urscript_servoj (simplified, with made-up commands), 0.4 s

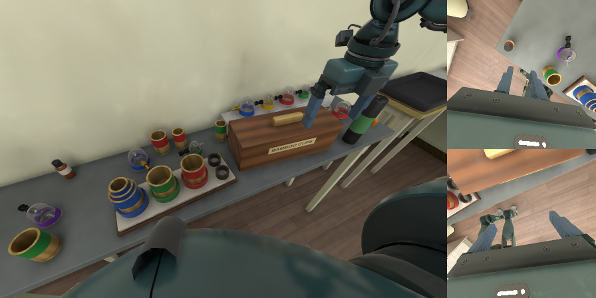R joints -15 113 28 120 -65 88 -141, 348 -339 252, 0 0 -100, -2 -100 0, 110. L joints 97 103 -86 110 -87 101 -139, 297 515 183, 0 -1 -100, 55 -83 1, 34. Torso joints 415. Base. Camera 106 -21 492, 65 -18 -74, -26 -96 0
right: servoj([-0.2627, 1.9744, 0.4805, 2.0928, -1.1342, 1.5372, -2.4547])
right: rq_move(0)
left: servoj([1.6936, 1.7894, -1.5042, 1.9213, -1.5253, 1.7542, -2.4219])
left: rq_move(177)
set_torso([0.415])
set_base([0.000, 0.000, 0.0000])

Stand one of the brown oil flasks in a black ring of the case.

right: servoj([-0.2639, 1.9744, 0.4799, 2.0929, -1.1355, 1.5361, -2.4547])
left: servoj([1.6479, 1.8383, -1.6425, 1.8097, -1.5902, 1.5780, -2.5863])
